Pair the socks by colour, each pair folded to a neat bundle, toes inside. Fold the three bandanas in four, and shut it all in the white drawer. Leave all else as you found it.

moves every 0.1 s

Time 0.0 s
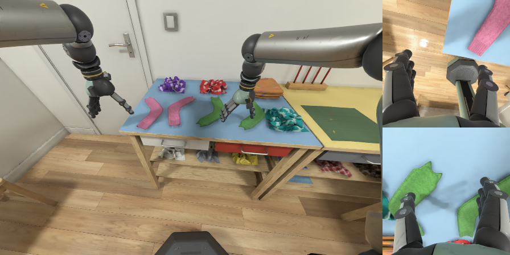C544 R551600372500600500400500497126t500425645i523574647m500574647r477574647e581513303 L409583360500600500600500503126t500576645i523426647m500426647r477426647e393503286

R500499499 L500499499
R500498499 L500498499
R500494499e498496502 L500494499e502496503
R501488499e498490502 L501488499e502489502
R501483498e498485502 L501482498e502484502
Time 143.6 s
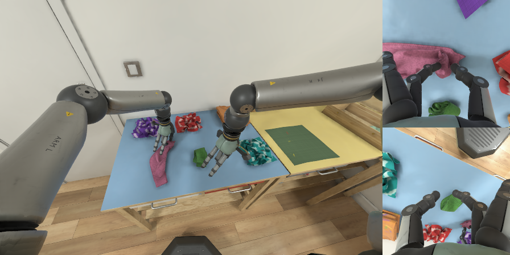C544 R530623327500600500421500439025t500478645i523602629m500520647r477602629e593523302 L459651378500600500549500587021t500519645i523400631m500481647r477400631e427547316

L512499522i500498498m500496500
L512497520500499501500
L509488514500498501500
L506480506501496500500i500497497
L501475501501494500500
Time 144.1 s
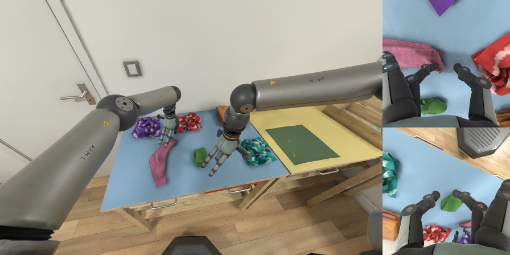C544 R529623327500600500421500439025t500478645i523602629m500520647r477602629e593523302 L464646387500600500547500588029t500524645i523400632m500477647r477397629e444552316

L498474499500492500500
L496477496500488500500
L494481492500484500500
L491483488500482500500
L488483485500482500500
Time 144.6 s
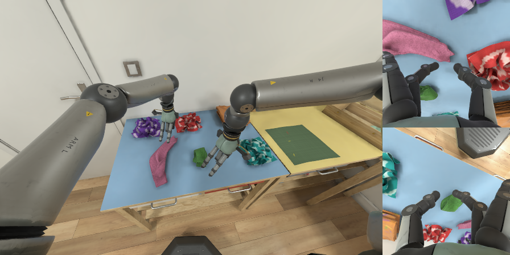C544 R530623327500600500421500439025t500478645i523602629m500520647r477602629e593523302 L462635385500600500523500597029t500524645i523399631m500477647r477397629e437545316

L485483483500483500500e470485498
L483483481500483500500e468480495
L482485478500482500500e467481493
L481487477500482500500e467487492
L480487477499483500500e470486490
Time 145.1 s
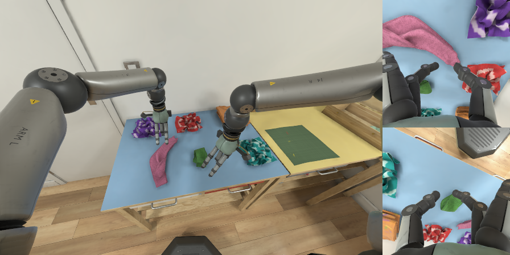C544 R530624327500600500421500439025t500478645i523602629m500520647r477602629e593523302 L453627375500600501489499599029t500524645i523399631m500477647r477397629e417535312

L479488476499482500500e472486489
L480489475499482500500e472489488
L480491475500482500500e474488487
L481492477500482500500e476491487
L483493478499483500500e479497489
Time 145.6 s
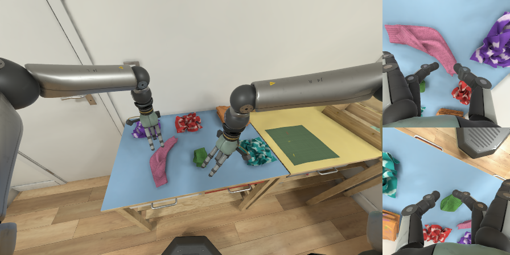C544 R530624327500600500421500439025t500478645i523602629m500520647r477602629e593523303 L443622363500600501456499590029t500524645i523399631m500477647r477397629e400528305

L485494480499483500500e481496489
L486496482500482500500e484493489
L486497482500482500500e485495490
L487497482499482500500
L488497482499482500500
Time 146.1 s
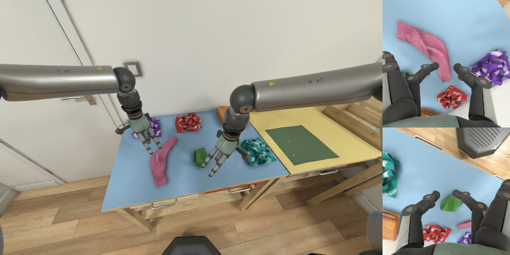C544 R530624327500600500421500439025t500478645i523602629m500520647r477602629e593524303 L435621353500600500428500569029t500524645i523399631m500477647r477397629e389526298

L488497482500482500500
L488497483500482500500e485499488
L488497482500482500500e490493488
L489497483500482500500e489494488
L489497482500482500500
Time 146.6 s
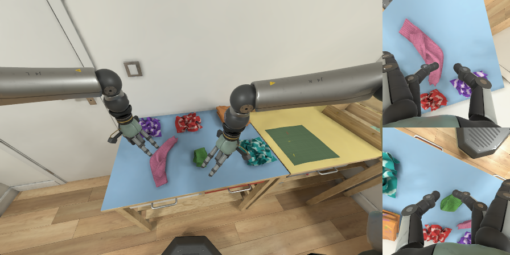C544 R530624327500600500421500439025t500478645i523602629m500520647r477602629e594523303 L428619343500600501409500541029t500524645i523399631m500477647r477397629e381524291

L488498482499482500500
L488498484500482500500
L489498484500482500500
L491499483500483500500
L493499486500486500500
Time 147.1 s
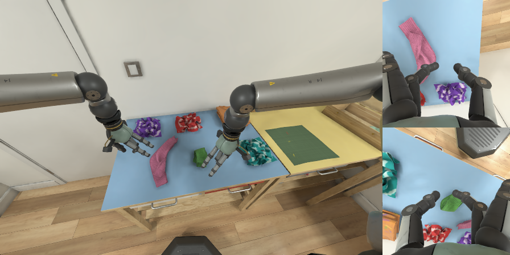C544 R530624327500600500421500439025t500478645i523602629m500520647r477602629e594524303 L422619334500600500400500507029t500524645i523399631m500477647r477397629e372527283

L495499490500490501500
L497499495499495501500
hold
L501500499500500500500
hold
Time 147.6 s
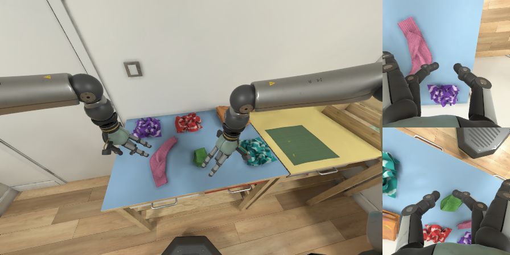C544 R530624327500600500421500439025t500478645i523602629m500520647r477602629e594524303 L420619332500600500400500497029t500524645i523399631m500477647r477397629e371527282

L501499499t500501500m500499500
L506500498500497500500t500505500m500495500
L512501498500492500500t500506500m500494500
L517503497500487500500e509499510
L521506496500484500500e511499512
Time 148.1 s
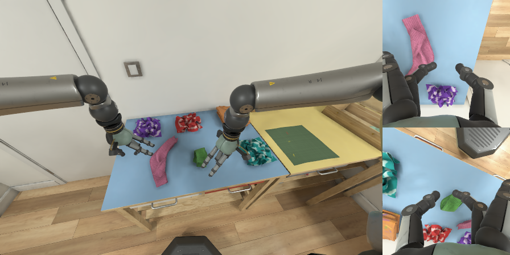C544 R530624327500600500421500439025t500478645i523602629m500520647r477602629e594524303 L425620332500600500401500486039t500529645i523399631m500472647r477397629e373527284

L522508496500483500500
L521508497500483499500
L520510496500483499500
L519511496501483500500
L518512496500483500500
